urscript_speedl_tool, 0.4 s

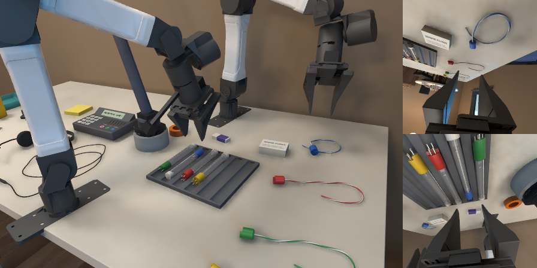R -38 311 635, 24 90 36, -83 -1 56, 50. L 282 272 657, -21 79 -57, 95 4 -30, 45. Camera 387, -3 44 90, 100 6 0

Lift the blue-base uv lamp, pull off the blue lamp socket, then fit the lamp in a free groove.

speedl(in_tool([0.063, -0.002, -0.167, 0.02, -0.03, 0.01]), a=5) # right
rq_move(85) # right
speedl(in_tool([0.000, 0.000, 0.000, 0.00, 0.00, 0.00]), a=5) # left
rq_move(101) # left
